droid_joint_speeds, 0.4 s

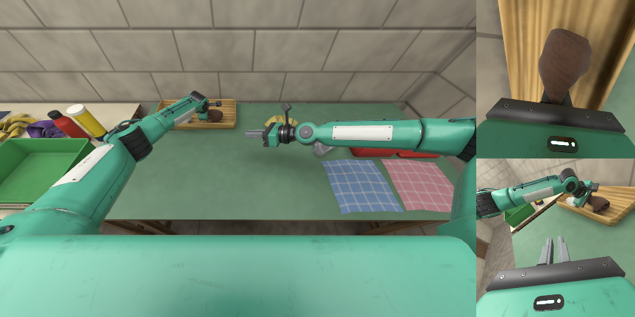R joints 86 49 -110 115 128 0 146, 566 -43 213, 34 88 -34, 86 -44 -27, 10. L joints 68 14 -77 40 54 -49 120, 888 185 39, 54 -2 -84, -84 4 -54, 10. Torso joints 681. Base. Head 0 54. Camera 129 -1 662, 58 0 -82, 0 -100 0

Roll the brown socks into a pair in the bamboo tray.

[0.00, 0.00, 0.00, 0.00, 0.00, 0.00, 0.00, 0.91, 0.00, 0.00, 0.01, 0.00, 0.02, 0.00, -0.01, 0.92, 0.000, 0.000, 0.000, 0.000, 0.00, 0.00]
